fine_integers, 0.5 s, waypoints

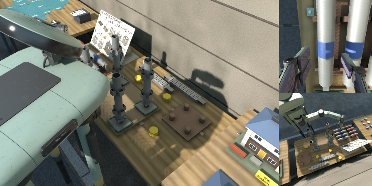R 624 541 810, 0 0 -100, 95 -32 0, 59. Base. Camera -206 -552 1770, 61 39 -69, 54 -84 0
62379,54109,80960,25481,18370,-14,5919,0,0,0

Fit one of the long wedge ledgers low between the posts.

62382,54107,74646,25416,18444,68,1922,1,8,0
